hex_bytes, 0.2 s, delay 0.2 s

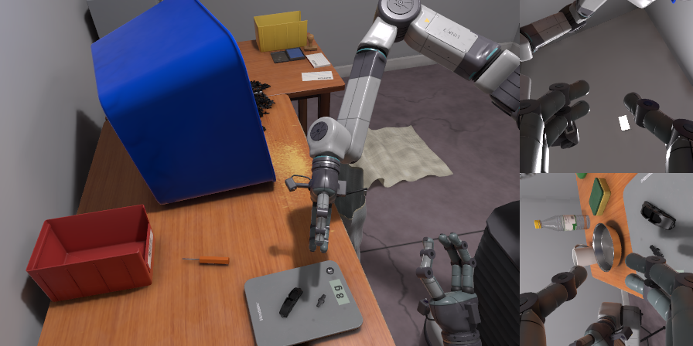R 70 614 509, -18 45 -87, 3 89 45, 38, tips 0 -28 146, 12 27 147, -12 27 147. L 279 575 455, -10 -64 76, -87 -31 -37, 34, tips 0 26 146, 12 -24 147, -12 -24 147. Camera 1512, -5 64 77, 100 8 0

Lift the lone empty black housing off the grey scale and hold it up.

8228638836B37715D8B218008008008008008008008008008547DD8067EF79C692BA7800800800800800800800800800
